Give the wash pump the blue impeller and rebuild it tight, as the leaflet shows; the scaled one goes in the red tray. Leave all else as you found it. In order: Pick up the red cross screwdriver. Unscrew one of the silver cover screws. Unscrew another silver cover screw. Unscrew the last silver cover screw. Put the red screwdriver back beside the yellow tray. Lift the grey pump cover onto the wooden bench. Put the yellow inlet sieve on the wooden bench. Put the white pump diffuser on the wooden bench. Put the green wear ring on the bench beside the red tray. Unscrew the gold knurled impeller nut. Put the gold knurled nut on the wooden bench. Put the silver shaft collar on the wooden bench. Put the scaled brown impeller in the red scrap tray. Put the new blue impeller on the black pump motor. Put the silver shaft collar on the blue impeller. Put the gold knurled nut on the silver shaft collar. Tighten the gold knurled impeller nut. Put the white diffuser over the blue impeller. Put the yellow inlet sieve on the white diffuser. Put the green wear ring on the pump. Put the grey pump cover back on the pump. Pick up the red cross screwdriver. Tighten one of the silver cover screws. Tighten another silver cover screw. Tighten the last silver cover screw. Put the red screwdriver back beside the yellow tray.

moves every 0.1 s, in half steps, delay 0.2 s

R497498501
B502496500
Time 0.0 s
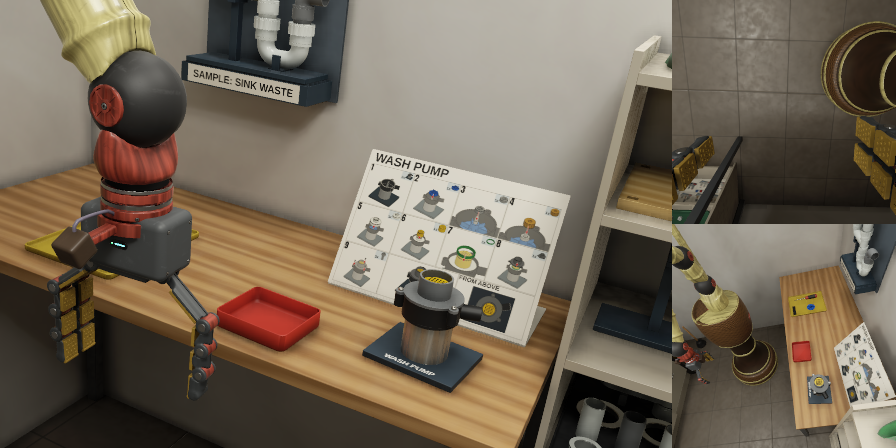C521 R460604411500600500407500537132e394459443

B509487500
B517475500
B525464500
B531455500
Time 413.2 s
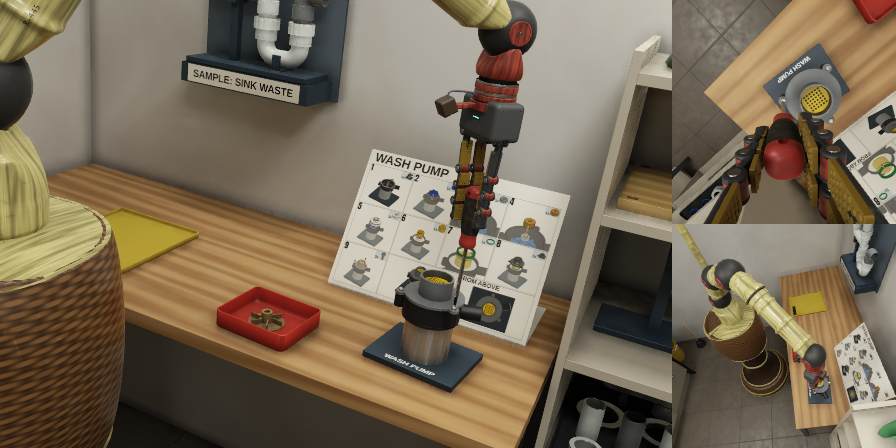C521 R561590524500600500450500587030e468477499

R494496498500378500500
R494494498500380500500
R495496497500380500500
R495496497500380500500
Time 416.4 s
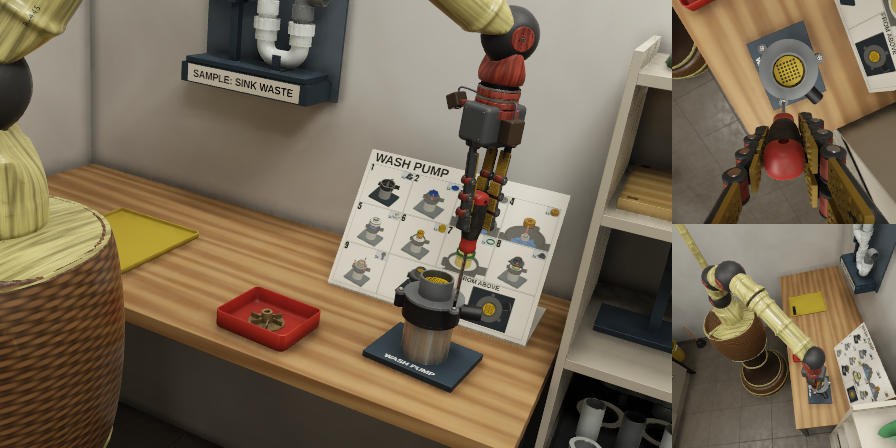C521 R562591523499600500584500554030e469478498

R495502497500576500500
hold
R496502499498506499500
hold
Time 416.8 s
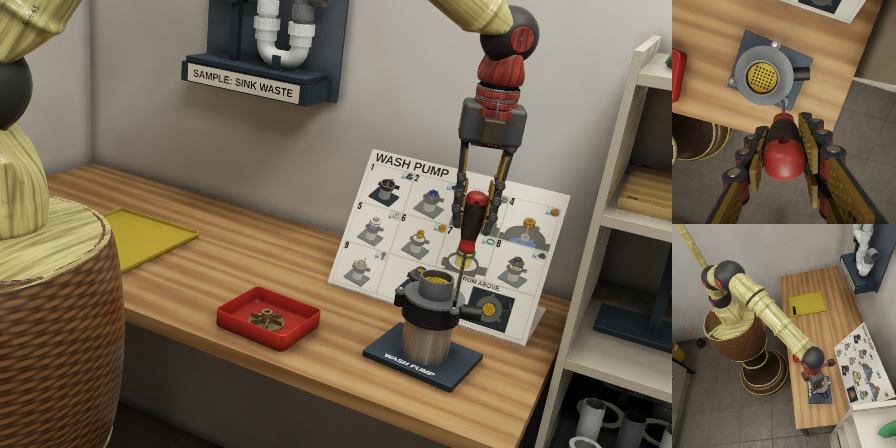C521 R561591522499600501599501484030e469478498

hold
R497494498
R497488498500494500500
R496486499500452500500
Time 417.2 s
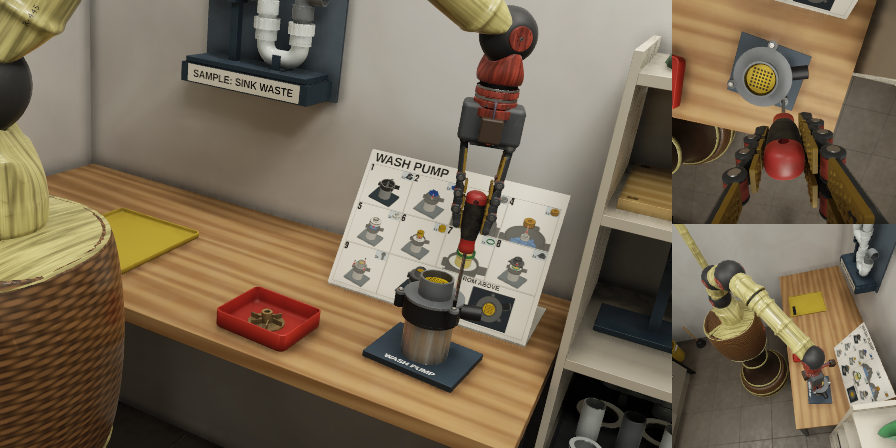C521 R561591523500600500598500481030e469478498

R497490501500408500500
R497494501500384500500
R499496502502380501500
R499496502502380501500
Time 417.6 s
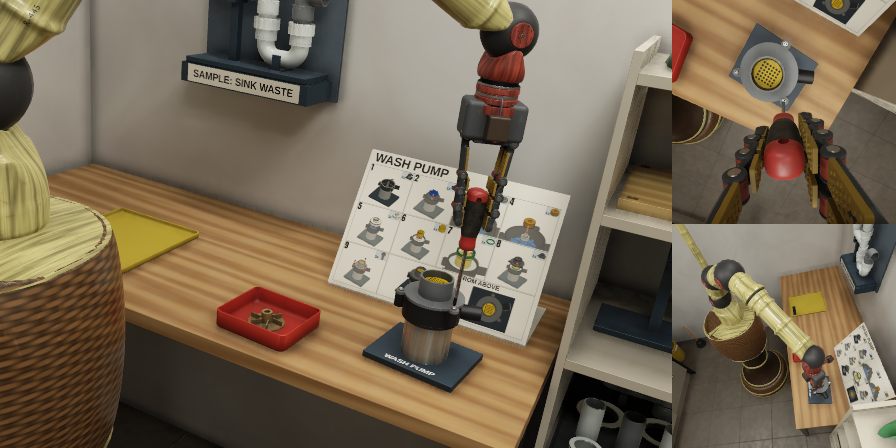C521 R561590523500600500599501514030e468477498

R497496501500380500500
R497496501501380498500
R496494502501380498500
R494496501500380500500
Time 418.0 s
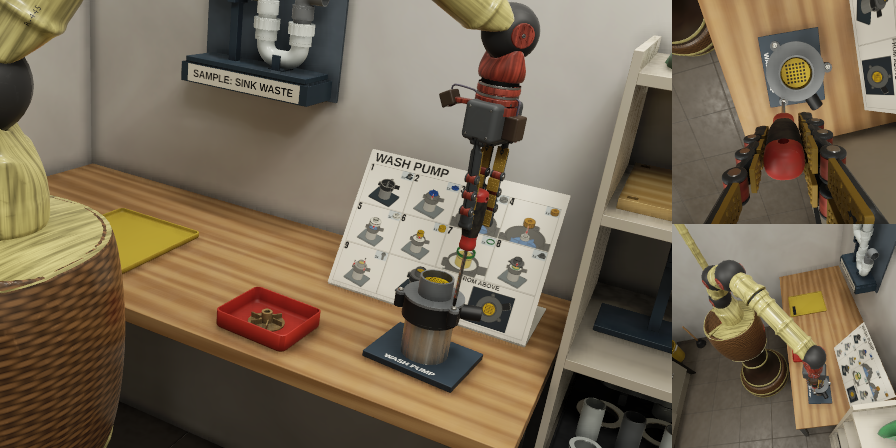C521 R562590523499600499554501584030e469478499

R494496501500378500500
R496498499500378500500
R496496499500380500500
R494496498500380500500
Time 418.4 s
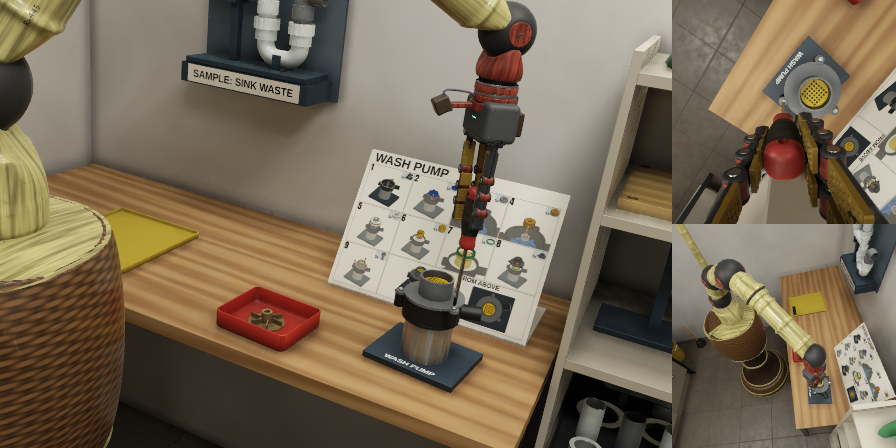C521 R561590524500600499470501595030e468477499

R494494498500380500500
R494494498500380500500
R494494498500378500500
R494496498500378500500
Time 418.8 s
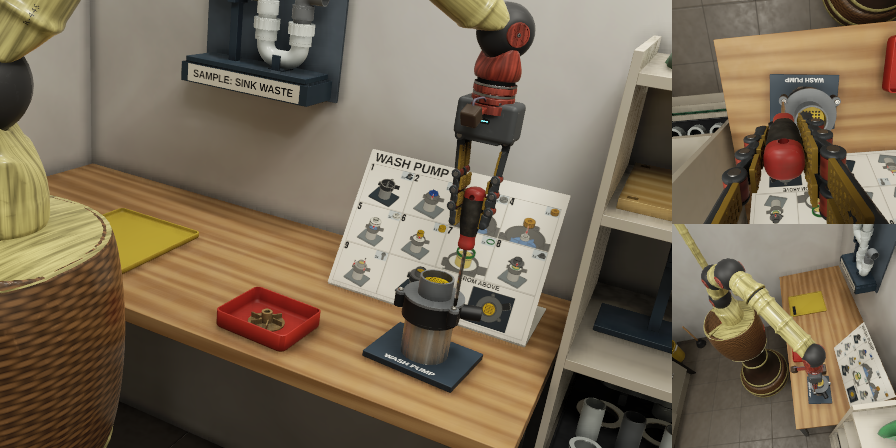C521 R561590524500600500408501539030e468477499

R497496498500380500500
R497496498500380500500
R496494495500380500500
R496494495502380501500
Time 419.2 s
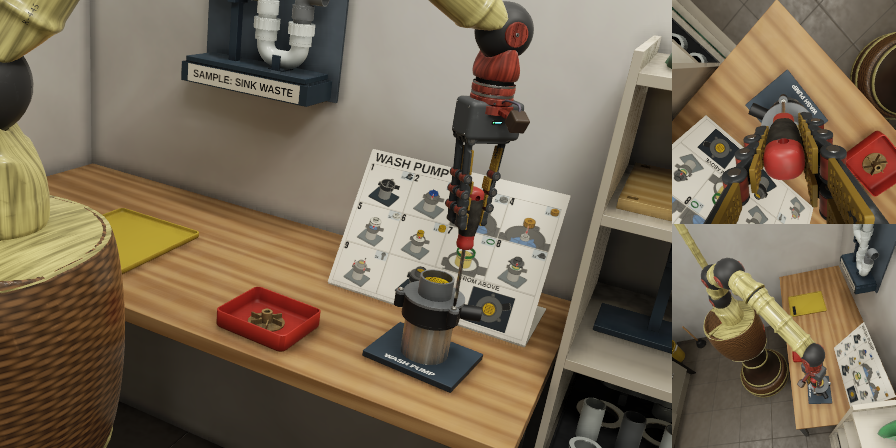C521 R560590524500600500411500455030e468477499

R498496496502386501500
R497504498500426500500
R497510498
R496508499
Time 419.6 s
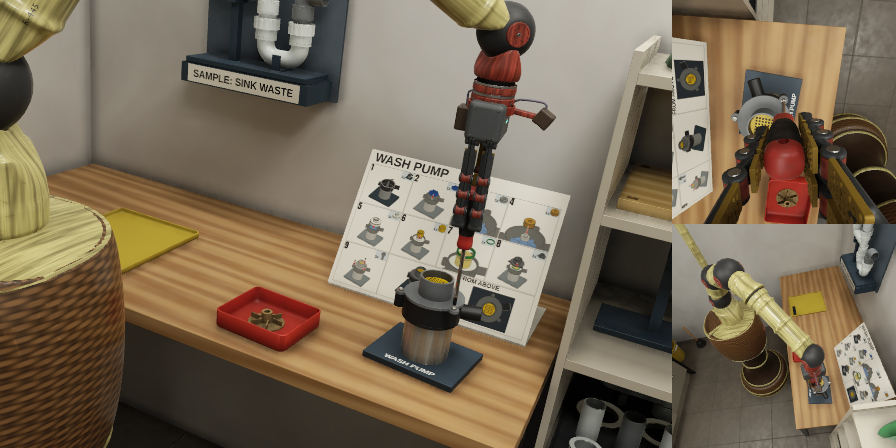C521 R560590523500600500475500403030e468477498

R497502498501500498500
hold
hold
R497502501500546500500
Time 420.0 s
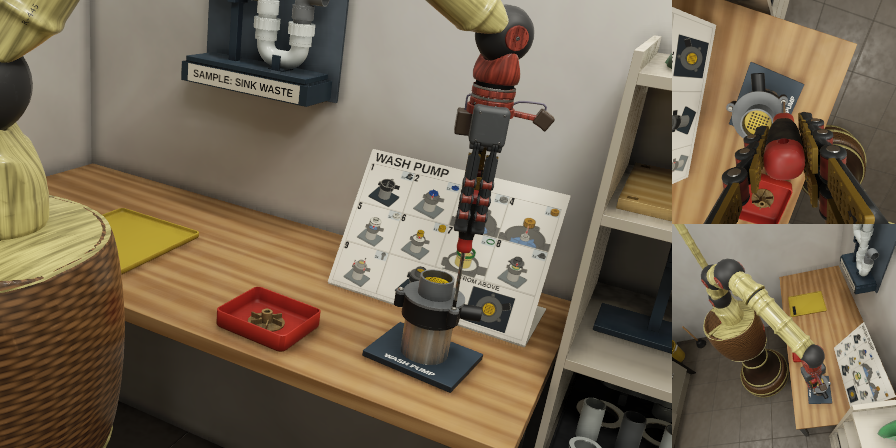C521 R560591523500600500488500401030e468477498

R497502501500592500500
R497502501500614500500
R497502501501616498500
R497502501499618497500
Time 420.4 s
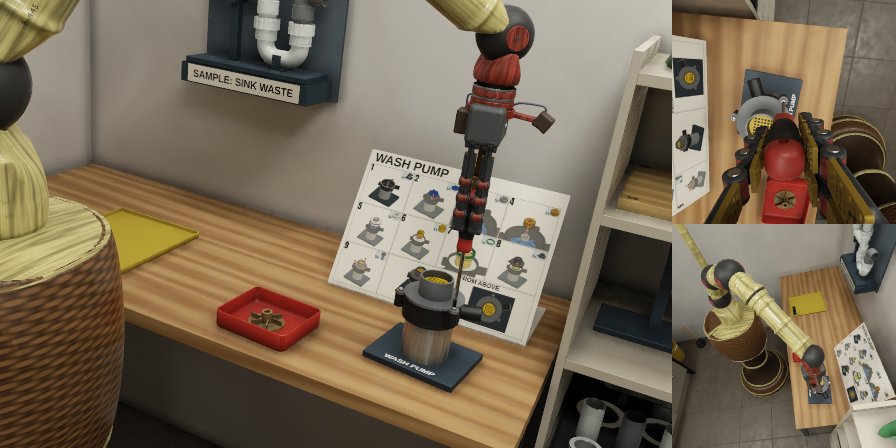C521 R560591523500600500459500409030e468478499

R497502501498616499500
R498502499500602500500
R498502499500586500500
R498502499499580497500
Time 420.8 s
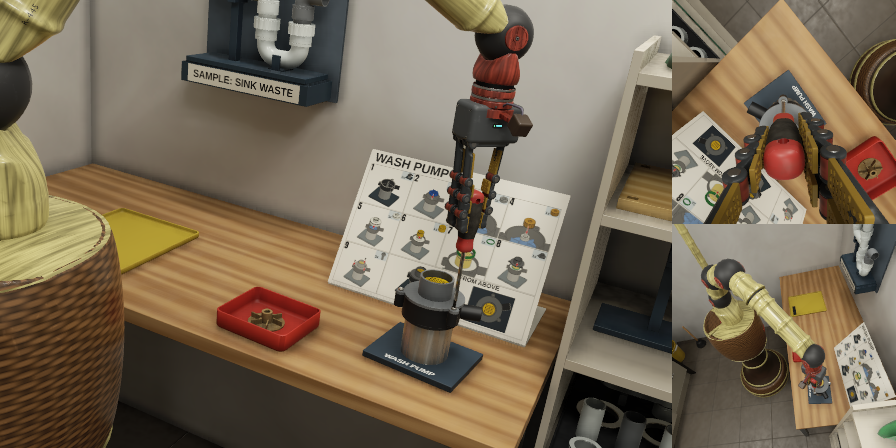C521 R560591524500600500405500468030e468478499

R496502499499578497500
R498502499499578497500
R498502499500578500500
R499502497500578500500
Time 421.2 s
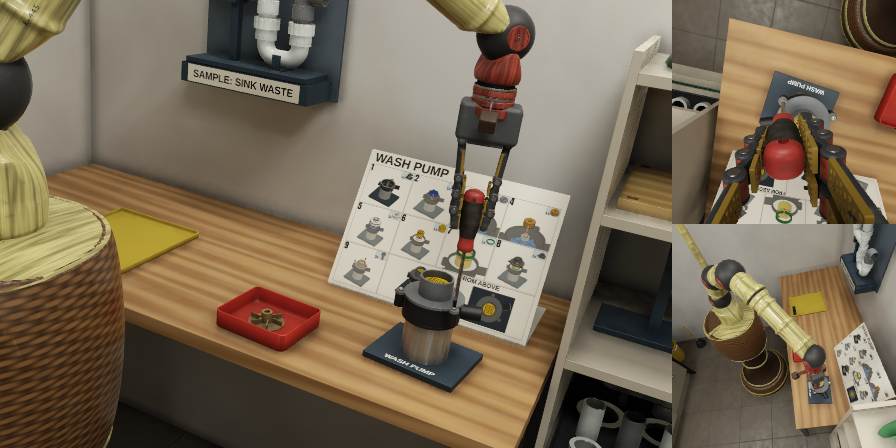C521 R561591524500600500403500526030e469478499

R498502496500576500500
R496496499500492500500
hold
hold
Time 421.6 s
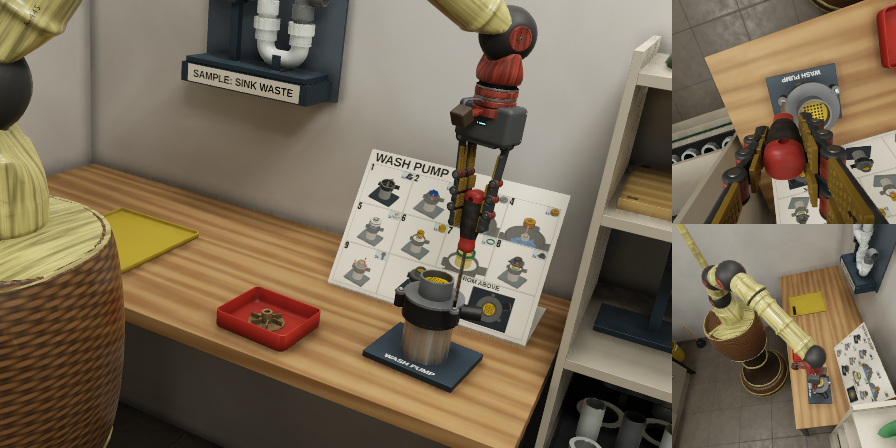C521 R561591524499600500430500571030e469478499

hold
hold
R498498496501526498500
R498502496501554498500
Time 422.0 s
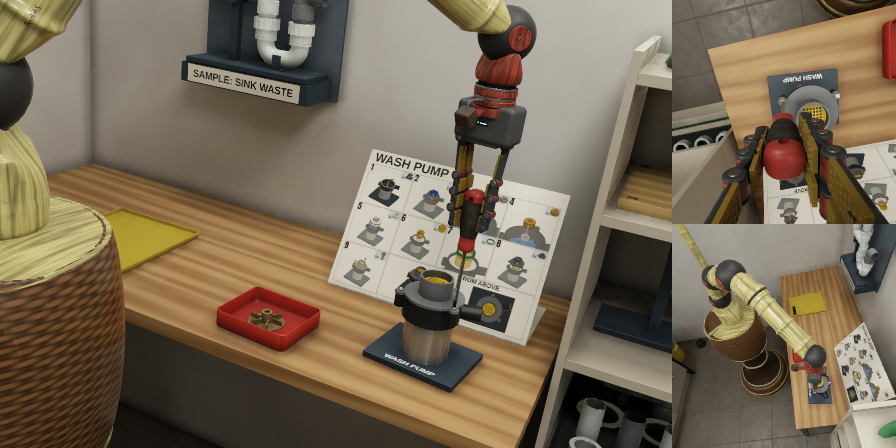C521 R561591524500600499419500559030e469478499

R498502496501568498500
R499502497500568500500
R499502497500570500500
R499502497500566500500
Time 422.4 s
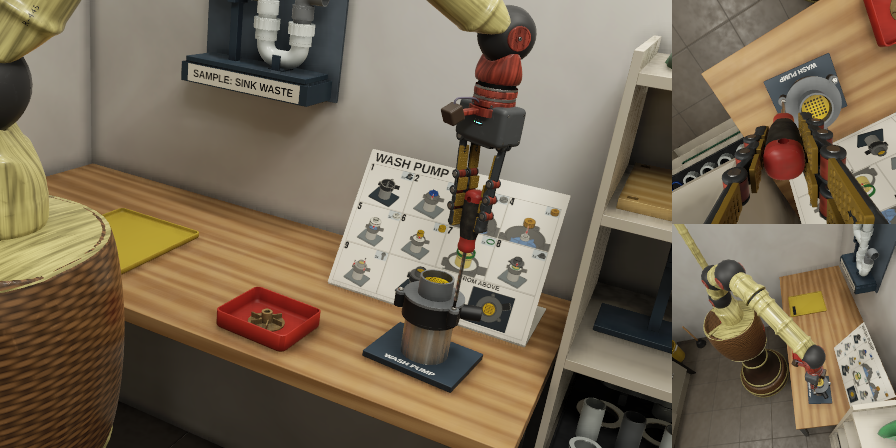C521 R561591524500600500445500583030e469478499

R497502498499544497500
hold
hold
R497502498500504500500
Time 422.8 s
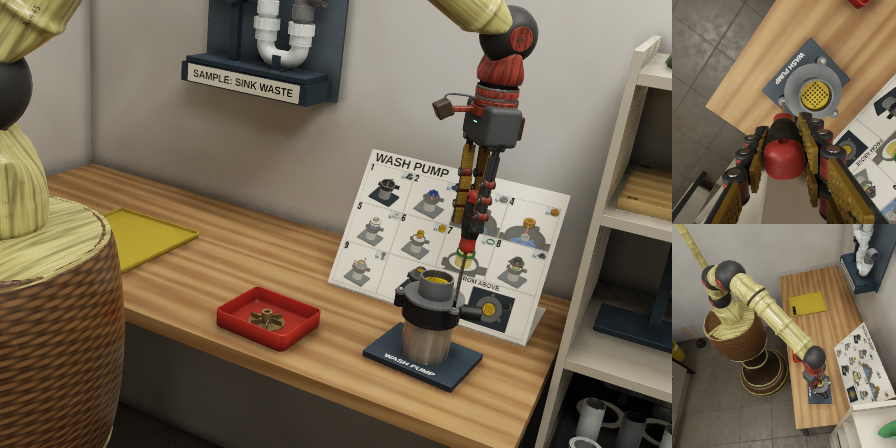C521 R561591523500600500477500597030e469478499

hold
hold
R497502498501496498500
R497500498501490498500
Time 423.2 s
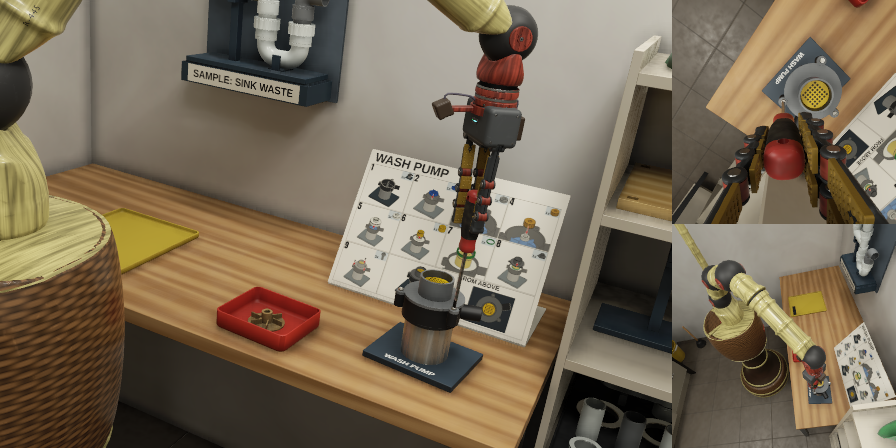C521 R561591523500600500477500597030e469478499

R498484499500490500500
R498464499
R498446499
R493438500
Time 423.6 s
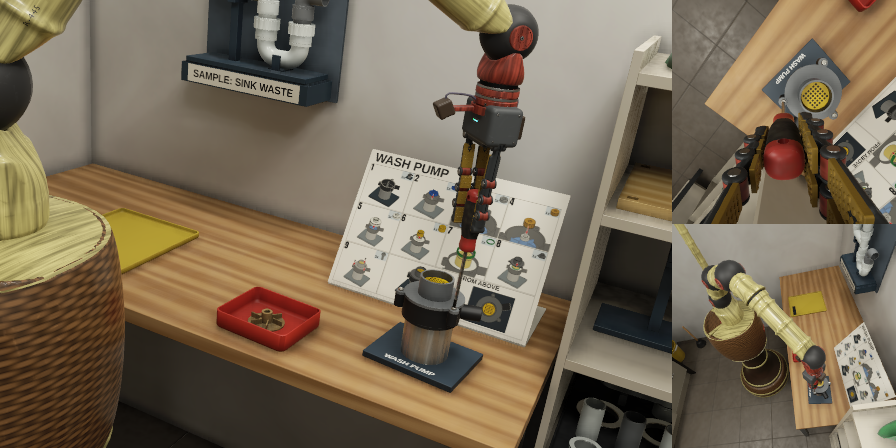C521 R562590523499600500473500596030e469478499

R484442501
R472450510500496500500
R444476522500492500500
R415498536500490500500
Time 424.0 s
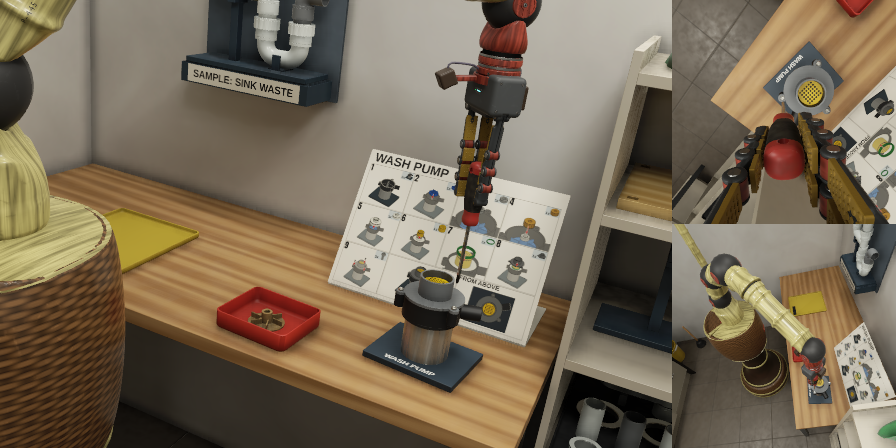C521 R560579524500600500472500596030e465473498

R392514544500488500500
R382516547500486500500
R379518548499486502500
R379518548501486503500
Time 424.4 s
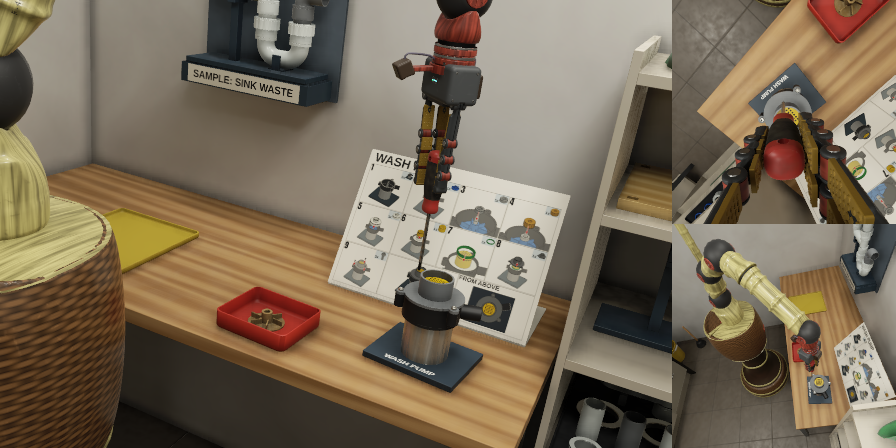C521 R542580532501600500465500594030e454466500

R379520548501486503500
R379520548502486501500
R379518548502486501500
R378518550501486503500
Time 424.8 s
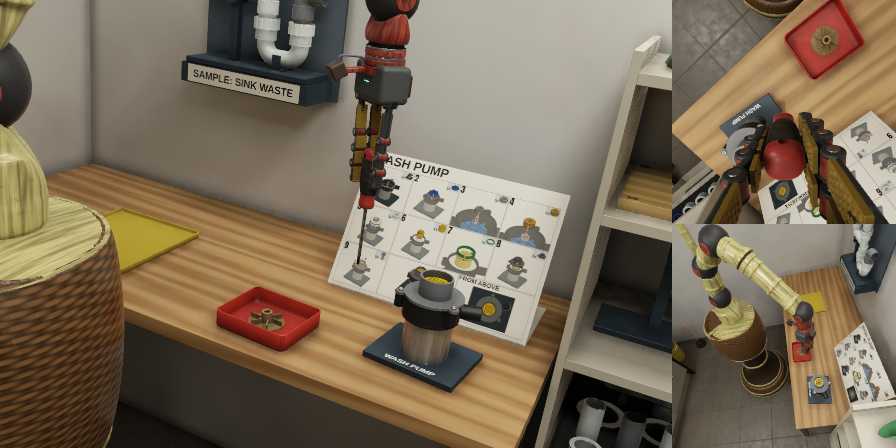C521 R518585543501600500455501589030e440459502

R380518551501486503500
R380520551501486503500
R381518549502486501500
R379520548502484501500
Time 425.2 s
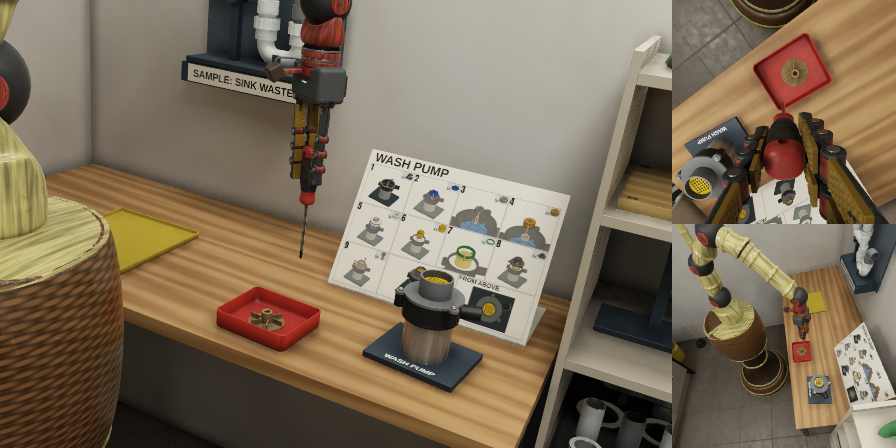C521 R493589554501600500446501584030e428456504

R379518548502484501500
R378518550501486503500
R380520551501486503500
R383520550501486503500
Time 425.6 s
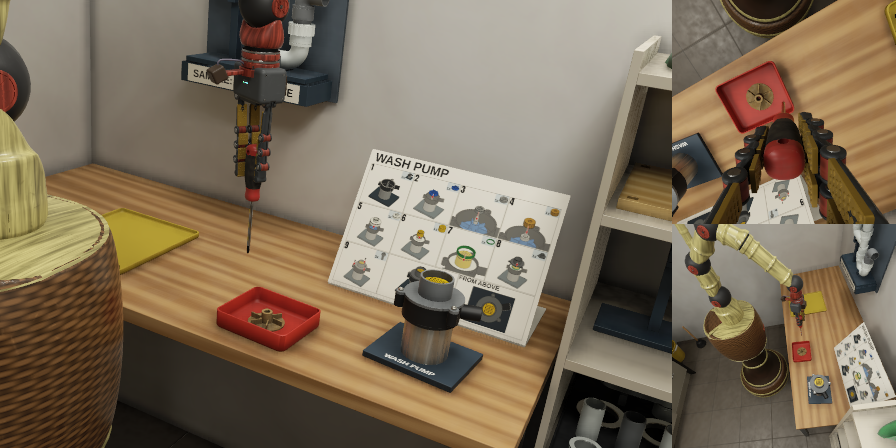C521 R468594564501600500437501578030e418454506

R383520550502486501500
R381520549503486502500
R381520549502486504500
R381518549501486503500
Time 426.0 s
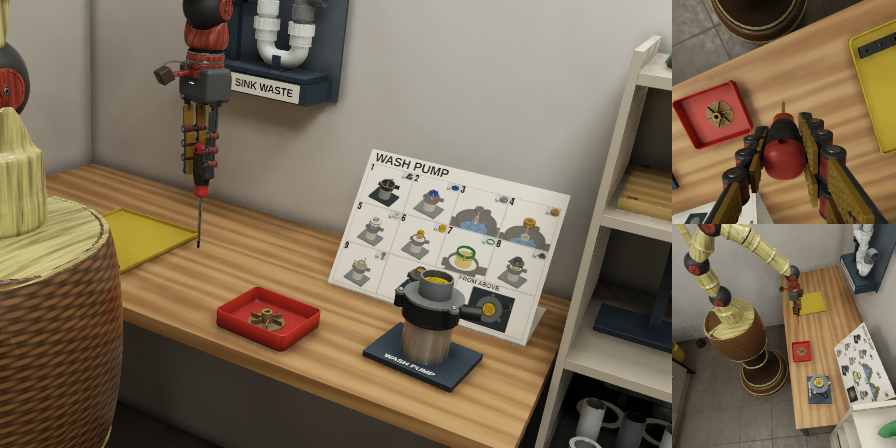C521 R443599575501600499430501571030e410454511

R382520552501484503500
R382520552502484504500
R383520550502486504500
R383520550502486501500
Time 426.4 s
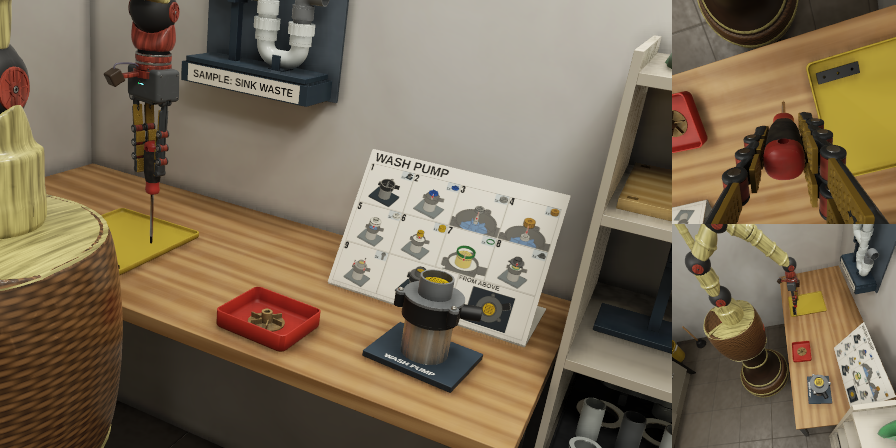C521 R419604586501600499423501563030e402456518

R383520550502486501500
R383520550501486503500
R384518551502486504500
R388518549502486504500
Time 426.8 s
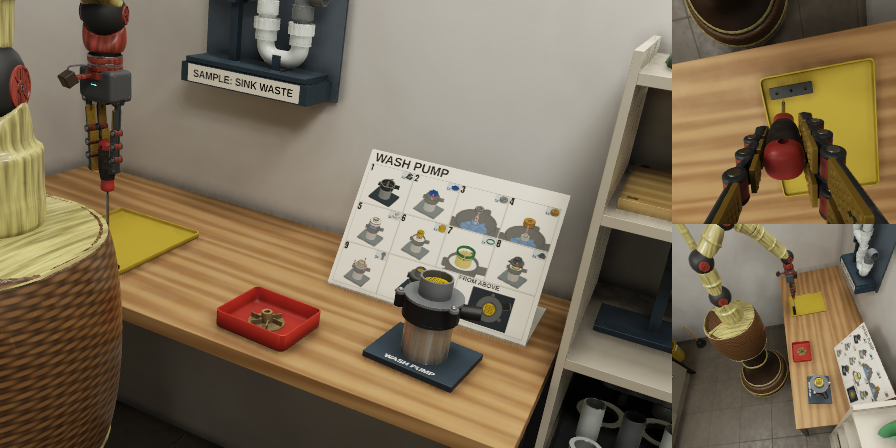C521 R394609597501600500416501555030e393460527

R403518542501488503500
R421516533501490503500
R451516522
R475518512
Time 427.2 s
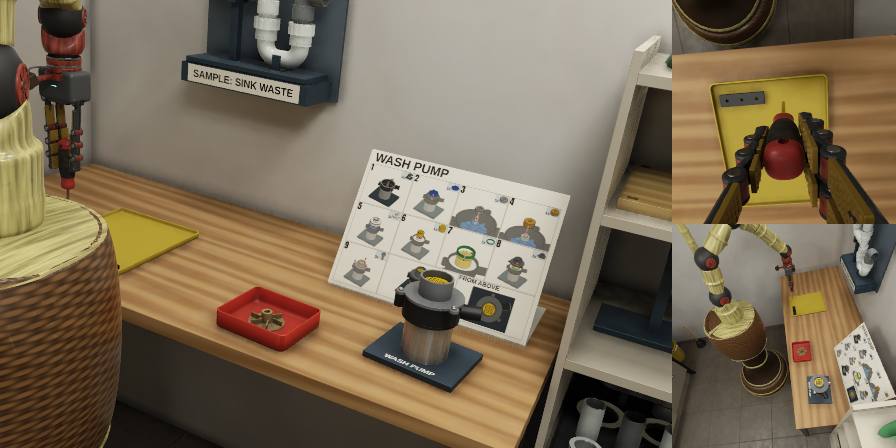C521 R372614606501600499412501547030e383465536

R491520506502498501500
R497522501
R500522500
R500520500
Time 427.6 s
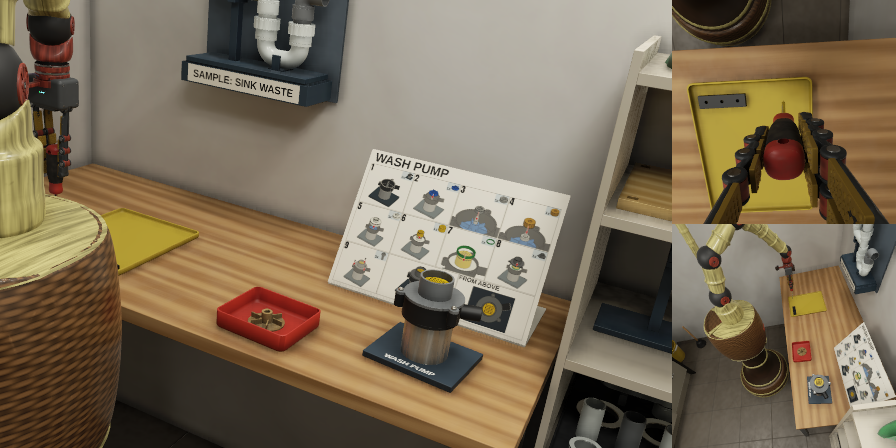C521 R367618609500600500411500545030e379469541

R501512498
hold
hold
hold
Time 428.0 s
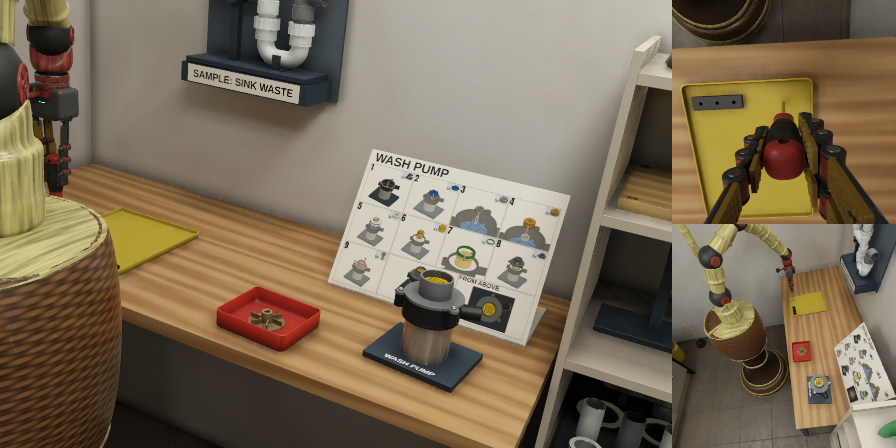C521 R366623609500600500411500545030e379472543

hold
hold
R504496498
hold
hold
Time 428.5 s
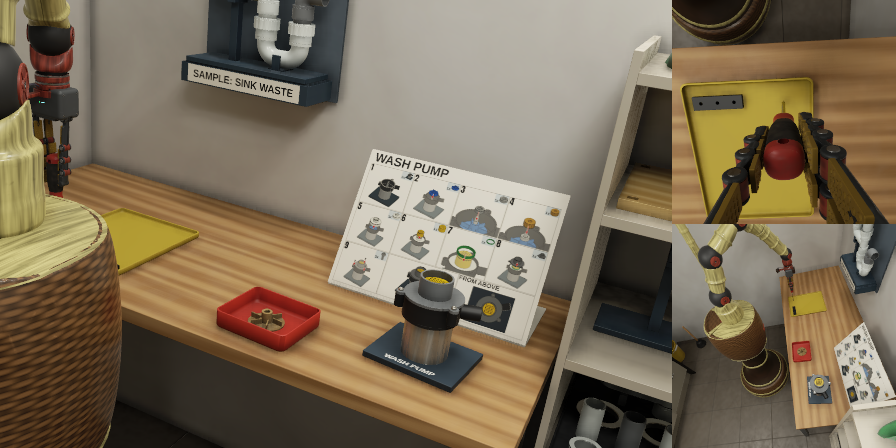C521 R367622609500600500411500545030e379472543

hold
R499500497500500500507
R499506497
R502506497500502500500
R504502498
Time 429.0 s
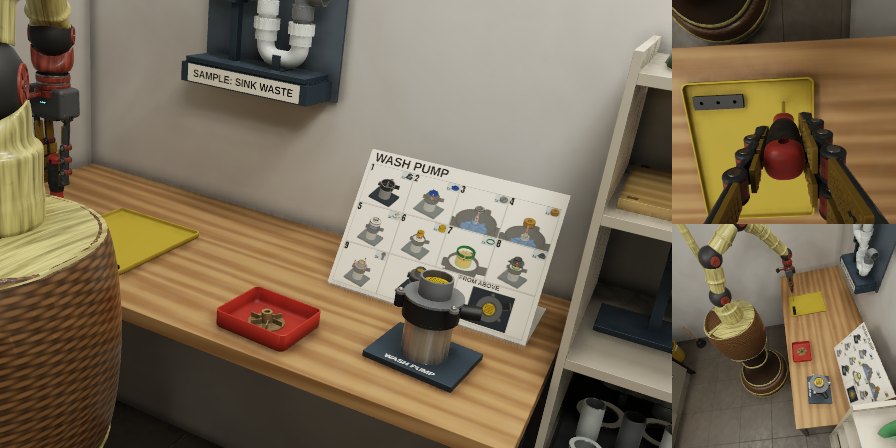C521 R367623609500600500411500545030e379472543

R508504506
R512504518
R519508535
R527512548
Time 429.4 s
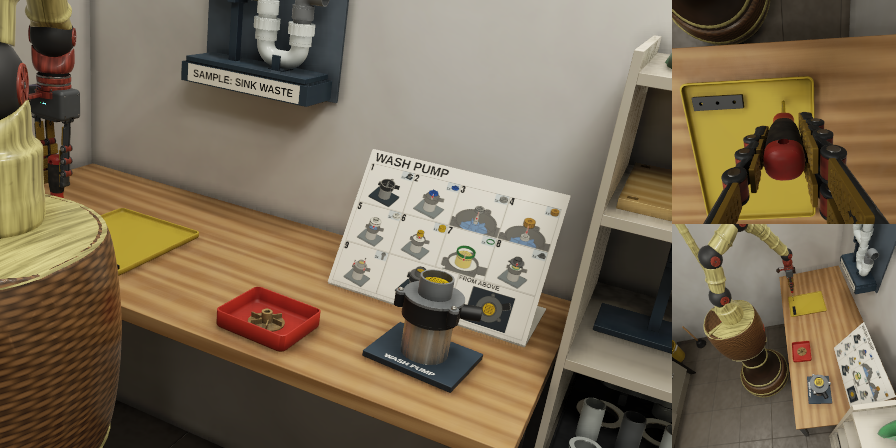C521 R367623610500600500411500545031e379473544

R534522560
R537530567
R538540568
R538546565
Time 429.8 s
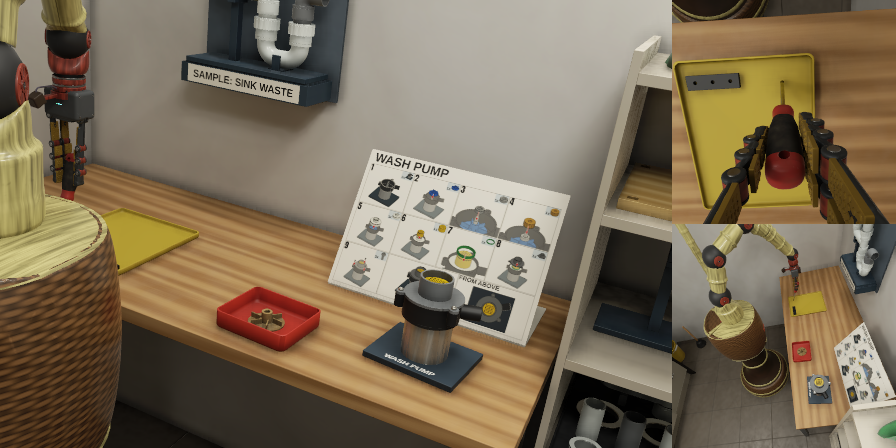C521 R372625620500600499411500545031e381478551

R534554560
R530562552
R525568544
R521568536
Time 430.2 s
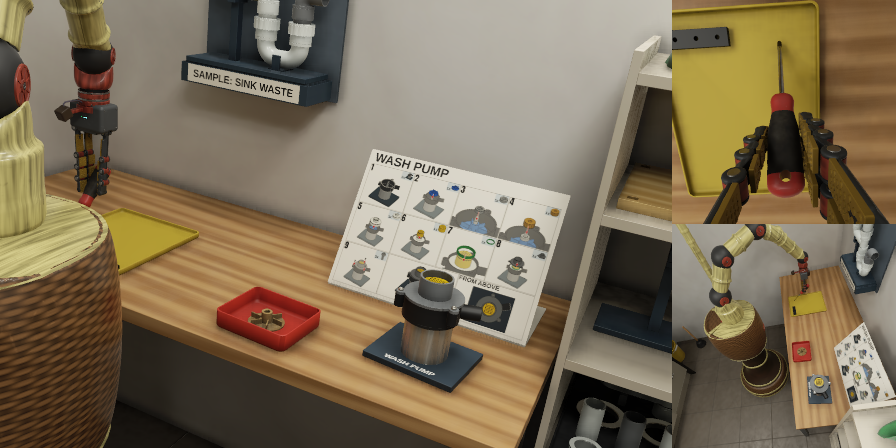C521 R379635634500600499411500546031e385490562

R516562526
R510556517
R508542510
R505530503
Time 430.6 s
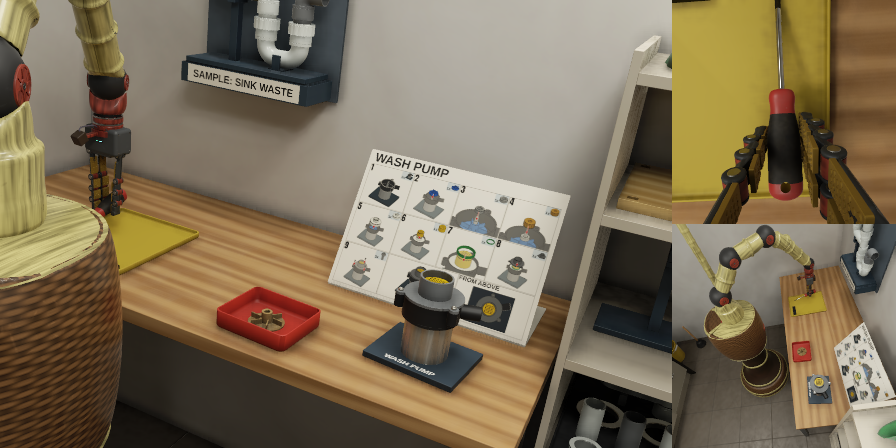C521 R384650642500600499411501545031e387503571

R504516501
R502510497
R501502498
hold
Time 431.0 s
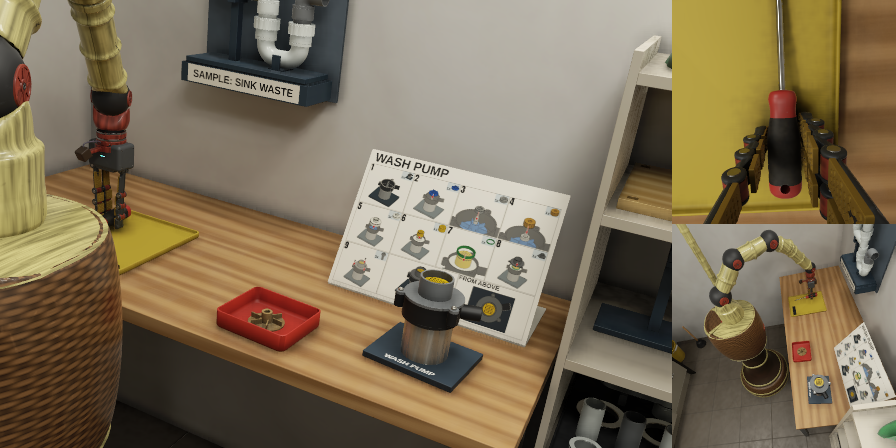C521 R385658644500600499411500545031e387509574

hold
hold
R501496498502500501515
hold
hold
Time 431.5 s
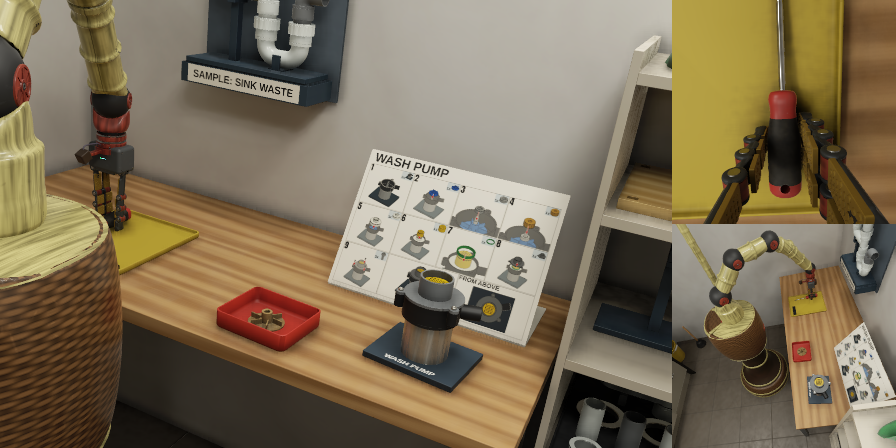C521 R385658644500600500411500545031e387510574

hold
hold
hold
hold
